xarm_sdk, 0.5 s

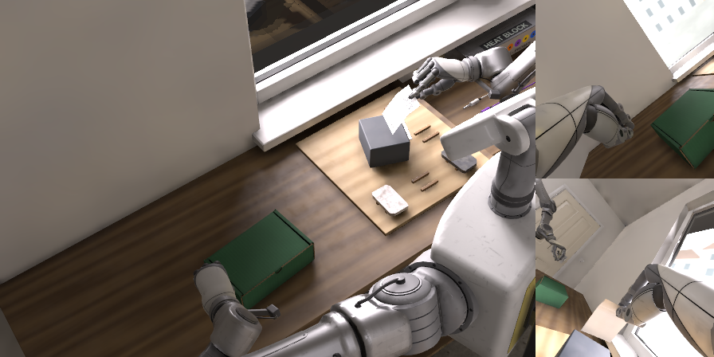R 529 -482 990, 50 65 -57, 35 45 82, 0, tips 17 42 134, 19 54 135, 7 49 68, -11 47 60. L 549 253 982, 46 -21 -86, -78 36 -50, 0, tips 17 -44 134, 25 -55 135, 7 -53 135, -11 -44 65. Base. Camera -226 805 2383, 47 -46 -75, -76 -65 -8
right.set_servo_cartesian([529.4, -482.3, 990.5, 124.8, 0.0, 142.8])
right.set_gripper_position(0)
right.move_thumb(17.2, 42.5, 134.0)
right.move_index(18.9, 53.6, 135.1)
right.move_middle(6.8, 48.8, 67.6)
right.move_ring(-10.9, 46.9, 60.4)
left.set_servo_cartesian([548.6, 253.4, 981.7, -149.9, -0.1, -114.9])
left.set_gripper_position(0)
left.move_thumb(17.5, -43.9, 133.8)
left.move_index(25.3, -54.5, 135.2)
left.move_middle(6.9, -53.4, 134.7)
left.move_ring(-11.0, -44.5, 65.0)
base.move(0.0, 0.0, 0.0)

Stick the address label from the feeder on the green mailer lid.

right.set_servo_cartesian([546.0, -357.3, 987.2, 125.1, 0.0, 149.4])
right.set_gripper_position(4)
right.move_thumb(19.3, 55.8, 129.1)
right.move_index(20.7, 40.2, 130.0)
right.move_middle(6.8, 48.0, 68.2)
right.move_ring(-10.9, 47.0, 60.4)
left.set_servo_cartesian([549.0, 254.4, 981.0, -149.8, -0.2, -114.9])
left.move_thumb(17.6, -46.9, 132.9)
left.move_index(24.5, -51.6, 134.3)
left.move_middle(6.4, -52.0, 133.9)
left.move_ring(-11.0, -44.6, 65.0)
base.move(0.0, -0.1, 0.0)
